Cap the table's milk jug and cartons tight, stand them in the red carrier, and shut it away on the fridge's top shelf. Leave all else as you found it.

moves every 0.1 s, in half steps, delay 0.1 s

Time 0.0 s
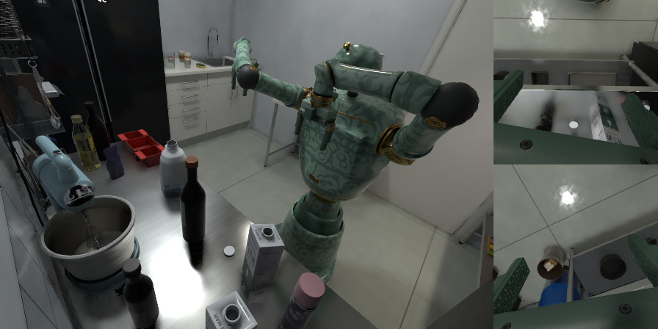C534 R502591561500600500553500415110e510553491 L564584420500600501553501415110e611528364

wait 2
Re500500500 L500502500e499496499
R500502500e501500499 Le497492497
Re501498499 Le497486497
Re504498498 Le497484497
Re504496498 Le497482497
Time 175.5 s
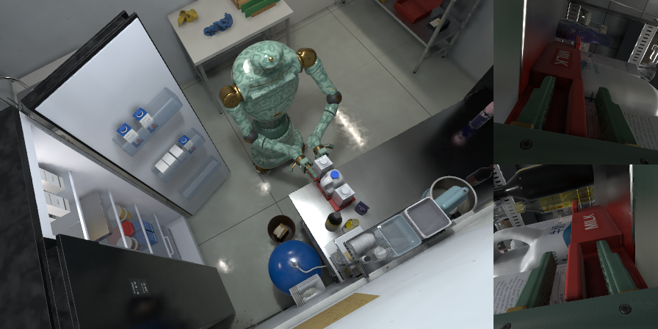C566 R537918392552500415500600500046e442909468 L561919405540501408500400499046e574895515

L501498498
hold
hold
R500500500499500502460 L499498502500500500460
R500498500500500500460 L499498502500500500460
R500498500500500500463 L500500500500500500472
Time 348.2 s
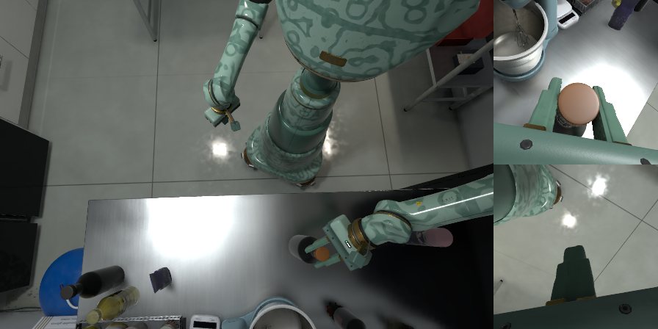C576 R484731346500600501427501431000e512648406 L545687233438568462448500585032e632605280

L502520500
L502512504
L502502504
hold
hold
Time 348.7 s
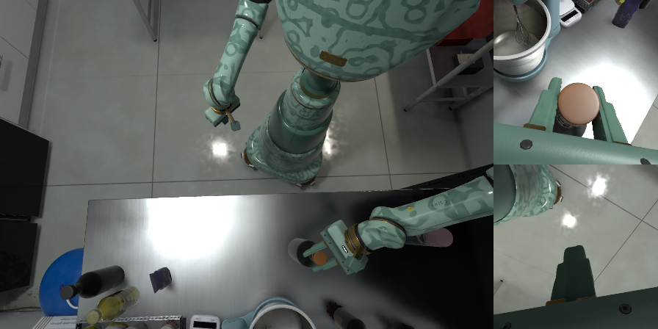C576 R484731346500600501427501431000e512648406 L545691232438568461448500585032e627607281

hold
hold
L502494504
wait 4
L502496504
L502498504
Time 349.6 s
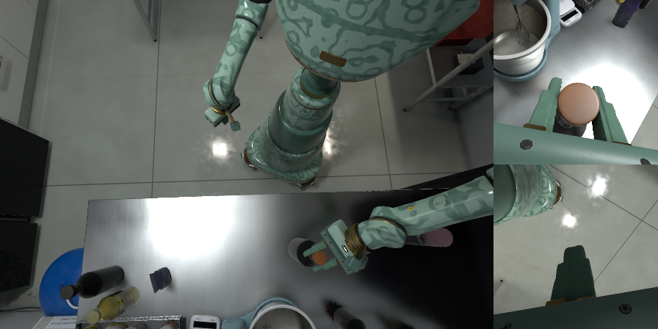C576 R484731346500600501427501431000e512648406 L545691232438568461448500585032e627607281

L502500504
L502500502
hold
L502498504
L502498504
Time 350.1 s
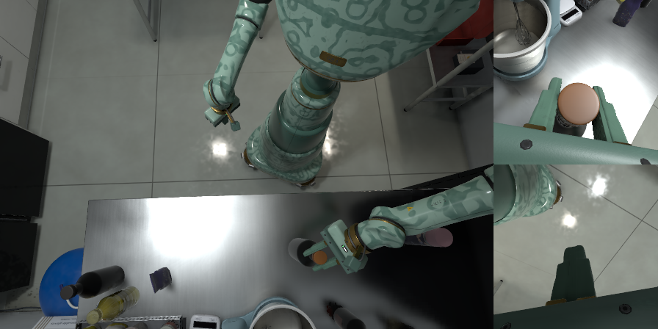C576 R484731346500600501427501431000e512648406 L545693232438568461448500585032e627608281

L502500504
L500498502
L500498502
L500498502
L502500502
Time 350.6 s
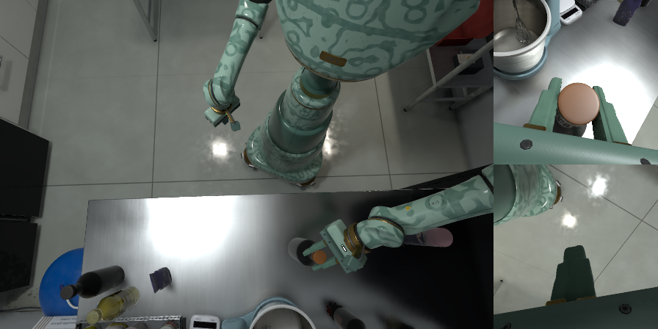C576 R484731346500600501427501431000e512648406 L545694232438568461448500585032e627609282

hold
L502498504
L500498504
L500500502
L502500502
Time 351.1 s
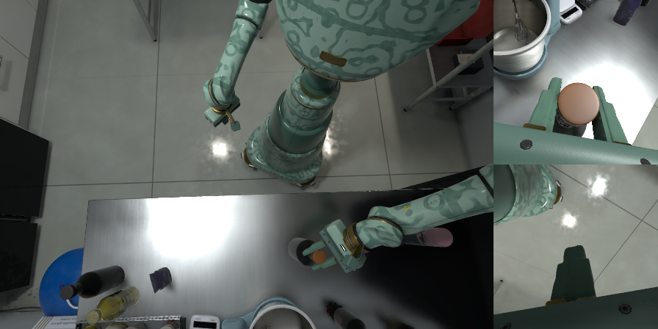C576 R484731346500600501427501431000e512648406 L545695232438568461448501585032e626610282

L502502502
L502494502
hold
hold
hold
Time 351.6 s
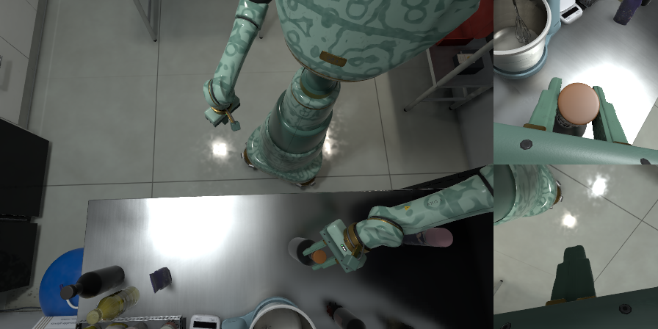C576 R484731346500600501427501431000e512648406 L545695232438568462448500585032e626609282

hold
hold
L500496500
hold
L502498502
hold
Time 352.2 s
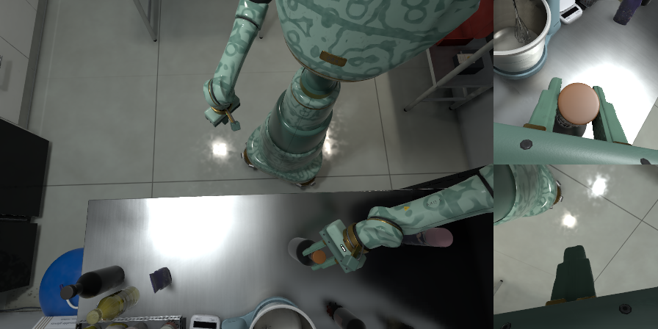C576 R484731346500600501427501431000e512648406 L545695232438568462448500585032e626609282

hold
hold
L502494502
hold
hold
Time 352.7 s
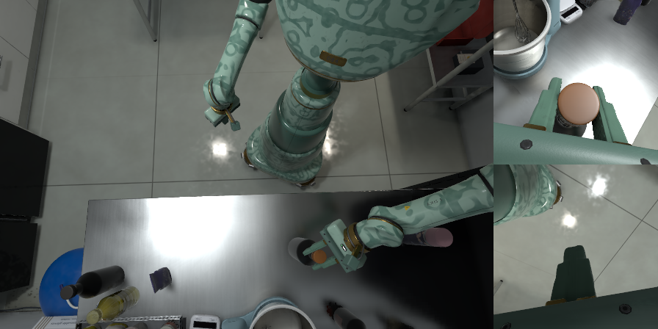C576 R484731346500600501427501431000e512648406 L546695232438568461448500585032e626610282

hold
L498498502500500500530
hold
hold
hold
L502502500
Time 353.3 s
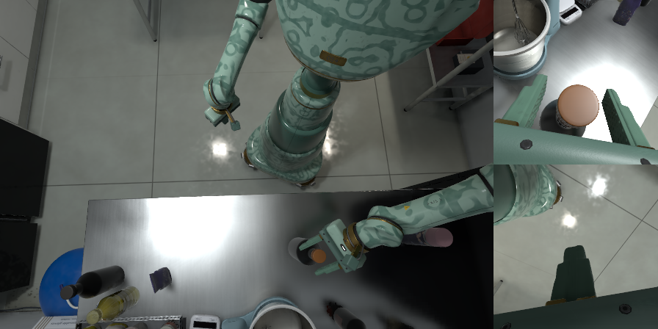C576 R484731346500600501427501431000e512648406 L545694232438568461448500585062e626609282

hold
hold
L500502500500498500500
L500502500500492500500
L500502498500484500500
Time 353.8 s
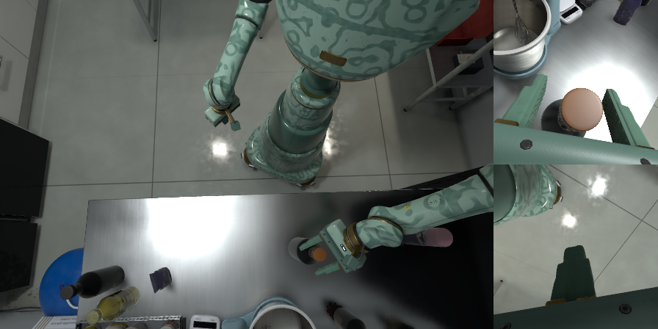C576 R484731346500600501427501431000e512648406 L545695232438568461447500585062e626610282

L502500496500474500500
L504500496500468500500
L504498496500464500500
L504498496500462500500
L506498494500460500500
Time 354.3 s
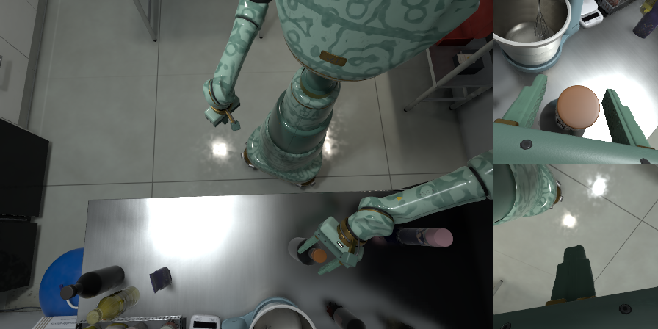C576 R484731346500600501427501431000e512648406 L546695231451569447427500568062e627619289

L506498496500462502500
L506498496498462502500
L506500496498462500500
L506500498500460500500
L506498498500462500500
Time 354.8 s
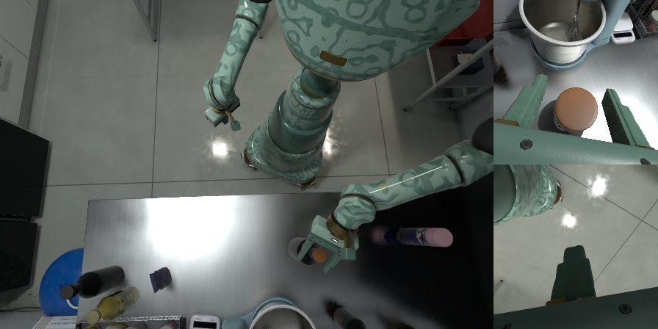C576 R484731346500600501427501431000e512648406 L548695230471568433408500539062e622627295

L506500498500462500500
L506500498500464500500
L506500500500468500500
L504498502500476500500
L502498500500484498500
